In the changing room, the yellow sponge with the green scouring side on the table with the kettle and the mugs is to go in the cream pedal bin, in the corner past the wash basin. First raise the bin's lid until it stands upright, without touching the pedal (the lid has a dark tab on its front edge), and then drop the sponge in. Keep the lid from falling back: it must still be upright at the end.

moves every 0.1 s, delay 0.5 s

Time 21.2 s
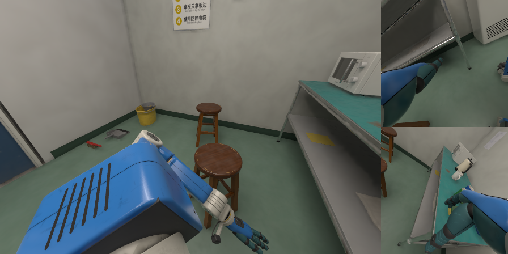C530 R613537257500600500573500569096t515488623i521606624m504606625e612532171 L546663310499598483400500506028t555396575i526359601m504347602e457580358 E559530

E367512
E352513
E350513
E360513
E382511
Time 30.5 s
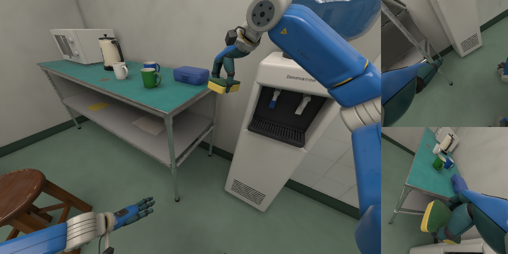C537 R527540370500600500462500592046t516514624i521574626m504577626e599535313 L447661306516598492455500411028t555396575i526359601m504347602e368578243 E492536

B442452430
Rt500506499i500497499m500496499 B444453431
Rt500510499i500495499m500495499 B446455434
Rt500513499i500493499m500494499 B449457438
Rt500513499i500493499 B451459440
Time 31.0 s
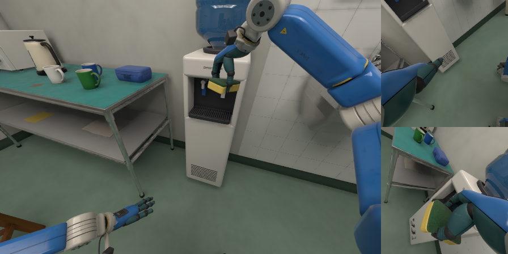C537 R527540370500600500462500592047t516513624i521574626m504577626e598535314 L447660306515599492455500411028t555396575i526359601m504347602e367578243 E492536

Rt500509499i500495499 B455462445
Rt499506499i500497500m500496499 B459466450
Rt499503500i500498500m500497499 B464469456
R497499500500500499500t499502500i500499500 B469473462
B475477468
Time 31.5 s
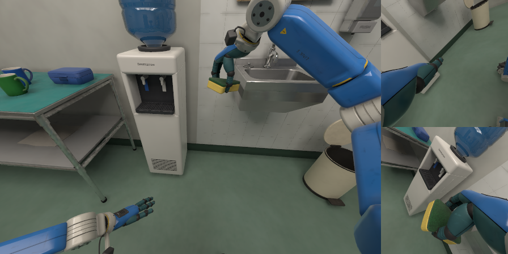C537 R527540370500600500461500592043t516516624i521573625m504576626e598535314 L447660306515599492455500411028t555396575i526359601m504347602e367578243 E492536

Rt499503500i500499500 B481483475
Rm500497500 B486488482
Rt500503500i500499500 B492493490
B498496496
Rm500497499 B504496498
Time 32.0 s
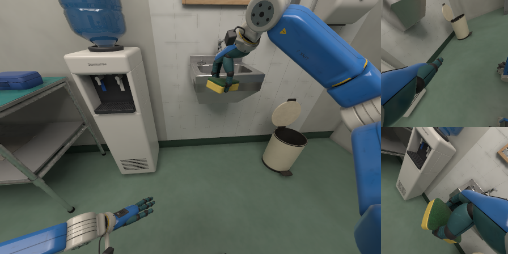C537 R527540370500600500461500592042t516517624i521572625m504576626e598535314 L446660306515599492455500411028t555396575i526359601m504347602e367578244 E492536

B510492497
B517486495
R503500500 B523481493
B528476491
Rt499505499 B533471489
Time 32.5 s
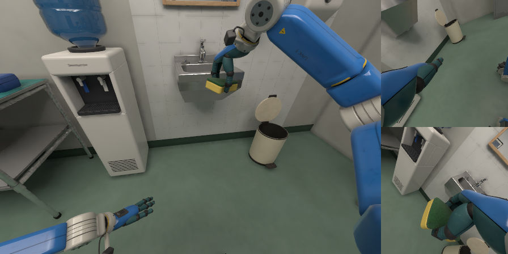C536 R527539371500600500461500592046t516514625i521574626m504576626e598535314 L446660306515599492455500411028t555396575i526359601m504347602e367578244 E492536

Rt499506499 B538467487
Ri500497499 B542464485
Rt500508499i500496499m500496499 B545460484
B549457483
B553454482
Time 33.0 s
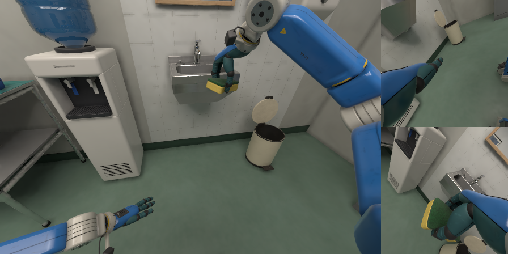C536 R527539371501600500462500592046t516514625i521574626m504577626e599535314 L447661306516598492455500411028t555396575i526359601m504347602e368578244 E492536

Ri500497500 B554453481
Rt499505500 B555451481
Ri500498500 B556450481
Rt499504500 B556451480
B556451480
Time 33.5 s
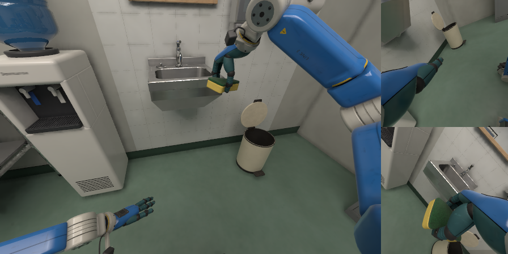C536 R527539371501600500461500592044t516515624i521573625m504576626e600535314 L448660307516598493455500411028t555396575i526359601m504347602e368578244 E492536

B555452481
Rt500504500i500499500 B552454482
B550456482
Rm500497500 B547459484
Rt499506500i500497500 B543462485
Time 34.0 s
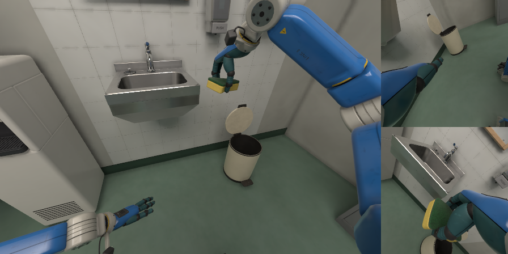C537 R527540370500600500462500592045t516515624i521573625m504576626e599535314 L447660306516598492455500411028t555396575i526359601m504347602e368578243 E492536

Rt499507499m501496499 B539465486
Ri500496499 B534470488
Ri500497499 B530475490
Rt500505500 B524480492
B518484494
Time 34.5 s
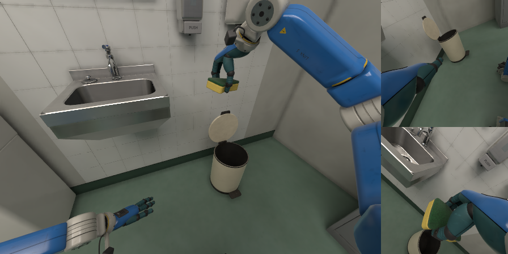C537 R527540370500600500461500592047t516513625i521574626m504577626e598535314 L447660306515598492455500411028t555396575i526359601m504347602e367578243 E492536

Ri500498500 B512489496
Rt500506500 B506495497
Rt500507500i500497500
hold
Rt500506499
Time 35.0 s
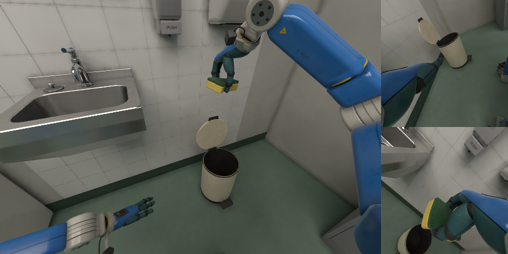C537 R527540370500600500461500592045t515515624i521573625m504576626e598535313 L447660306515599492455500411028t555396575i526359601m504347602e367578243 E492536

Rt500505499i500498499
hold
Rt499504500m500497500
Ri500498500
Rt500507500i500497500m500496499
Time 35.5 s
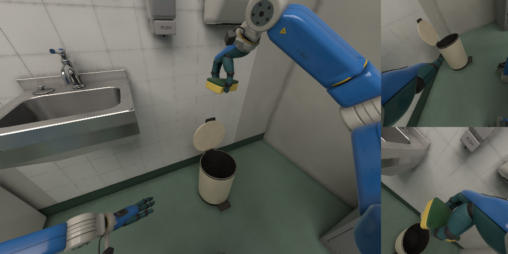C537 R527539370500600500461500592045t516515625i521573626m504576626e598535314 L447660306516598492455500411028t555396575i526359601m504347602e367578243 E492536

Rt500509499i500495500
hold
Ri500496499
Rt499506500i500498500
Rt499504500i500499500
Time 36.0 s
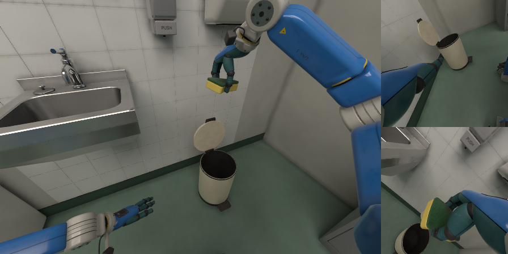C537 R527540370500600500461500592047t516513624i521574625m504577626e599535314 L447660306516598492455500411028t555396575i526359601m504347602e367578243 E492536

R503508501t499503500m500497500
R506522505500501500500
R510537509500502500500
R512546511500503500500
R513551512500503500500t500504500i500499500
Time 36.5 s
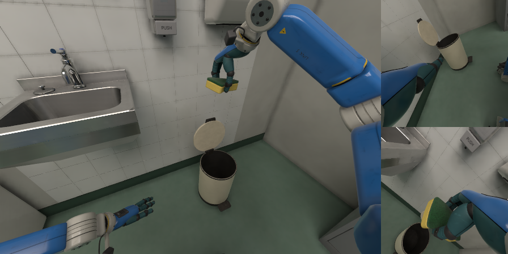C537 R527540370500600500461500592043t516516624i521573626m504576626e599535314 L447660306516598492455500411028t555396575i526359601m504347602e367578243 E492536

R513552513500503500500
R513552513
R514552513500502501500
R514552512501503501500
R514552512501503500500
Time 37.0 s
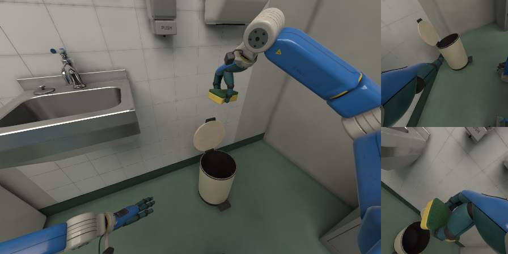C537 R530552374501600500464500593046t515514625i521573626m504577626e603541312 L447660306516598492455500411028t555396575i526359601m504347602e367578243 E492536

R513552512500503500500
R513552513500503500500
R513552513500503500500
R513551513501503500500
R512552512
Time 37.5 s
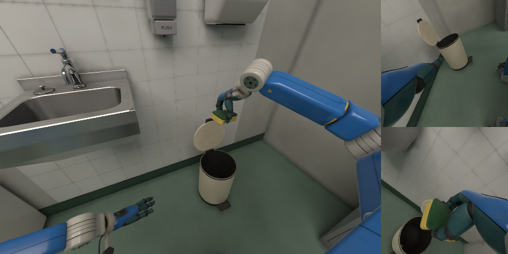C537 R537579381500600500468500595047t516513625i521574626m504577626e609552308 L447660306516598492455500411028t555396575i526359601m504347602e367578243 E492536

R511553512501502500500
R510553512500502500500
R509553511500503500500
R507554510m500497499
R506554510
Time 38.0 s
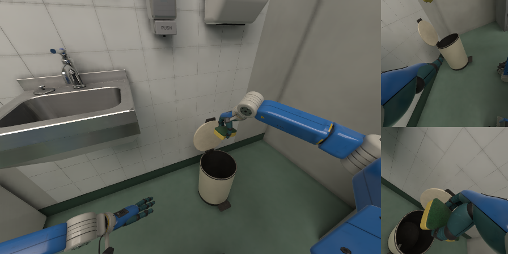C537 R543606387500600500473500596047t516513625i521574626m504577626e610563306 L447660306516598492455500411028t555396575i526359601m504347602e367578243 E492536

R504554509501501500500
R502555508e482530502
R499553507t500506499i500497499m500496499e479530502
R498554507
R498553506t500507499
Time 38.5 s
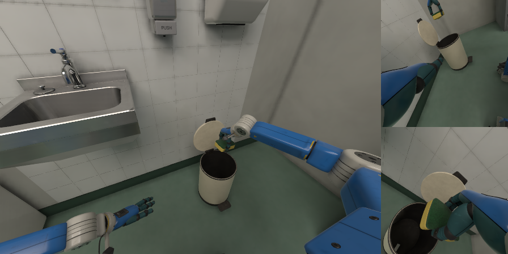C537 R548633393500600499477501597047t516513625i521574626m504577626e607575306 L447660306516598492455500411028t555396575i526359601m504347602e367578243 E492536

R498552506t500509499i500496499m500495499
R498544505t500510499i500495499
R498533504
R499519502t499505500i500499500m500499499
Rt499495501i500509501m500507500
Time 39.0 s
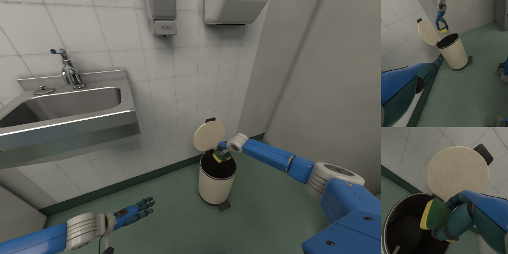C537 R549661398500600500478500597046t516514624i521574625m504577626e598589307 L447661306516598492455500411028t555396575i526359601m504347602e367578243 E492536

R500500500t499487501i500518501m500514500
Rt499487500i500517500m500514500
Rt500489499i500512499m500510499
Rt500494499i500505499
Rt500498500i500501500m500501500
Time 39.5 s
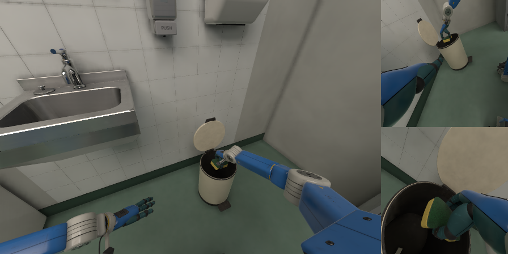C537 R548681400500600500477500597043t516516624i521573625m504576626e586597309 L447661306516598492455500411028t555396575i526359601m504347602e367578243 E492536

Rt500501500m500499500
hold
hold
hold
hold
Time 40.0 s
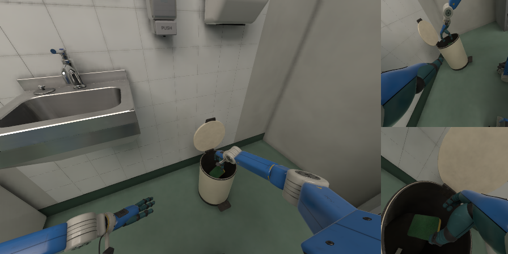C537 R548682400500600500478500597078t515500624i521593625m504594625e586597309 L447661306516598492455500411028t555396575i526359601m504347602e367578243 E492536

hold
R501486498t500497500i500502500m500502500
R501472497500501500500t500494500i500506500m500506500
R503457495
R503451492t500495500i500505500m500505500e527481496
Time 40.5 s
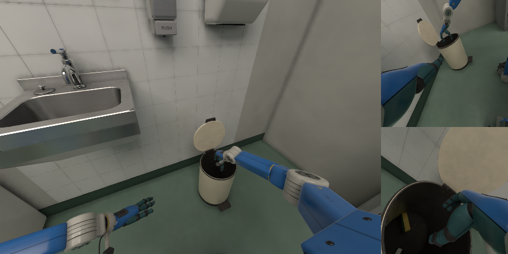C537 R548682400500600500478500597076t515501624i521593626m504593625e586597309 L447661306516598492455500411028t555396575i526359601m504347602e367578243 E492536

R506448487t500496500i500504500m500504500e531479492
R507450482t500495499i500505499m500506500e531478489
R510452476t500496499e532476486
R512455472t500495499i500503499m500505500
R513458470
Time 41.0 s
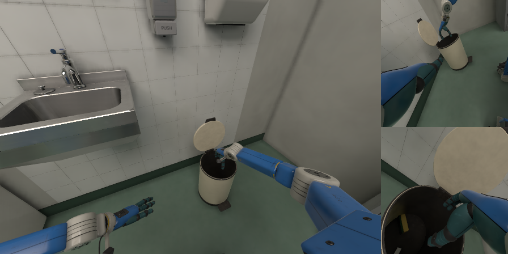C537 R548673399500600500478500598086t515496624i521598626m504597625e592593308 L447661306516598492455500411028t555396575i526359601m504347602e367578243 E492536

R512461471
R510468477
R507477482
R504487491
R502495496
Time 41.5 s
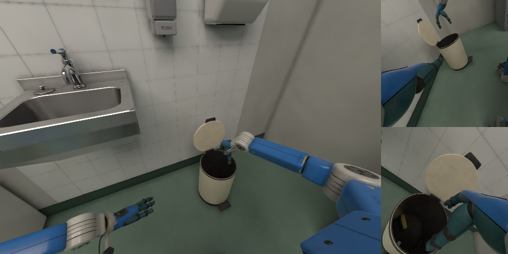C537 R553646388500600501478499598096t515489623i521603625m504605625e611579300 L447661306516598492455500411028t555396575i526359601m504347602e367578243 E492536

hold
hold
hold
hold
hold
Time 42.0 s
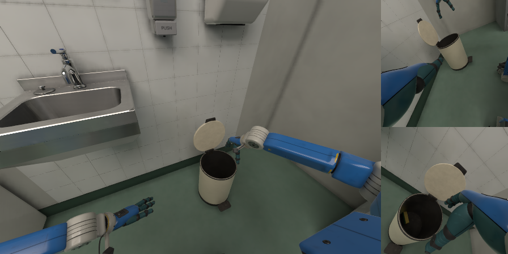C537 R556634380500600501478499598096t515487623i522605624m504606625e618572295 L447661306516598492455500411028t555396575i526359601m504347602e367578243 E492536

hold
hold
hold
hold
hold
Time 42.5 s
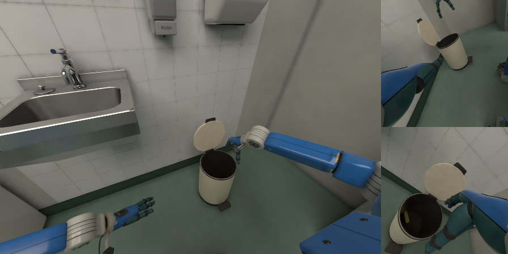C537 R557634380500600500478500598096t515487623i522605624m504606625e618572295 L447661306516598492455500411028t555396575i526359601m504347602e367578243 E492536

hold
hold
hold
hold
hold
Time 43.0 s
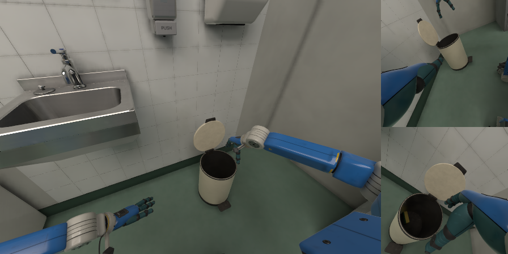C537 R557634380500600500478500598096t515487623i522605624m504606625e618572295 L447661306516598492455500411028t555396575i526359601m504347602e367578243 E492536

done
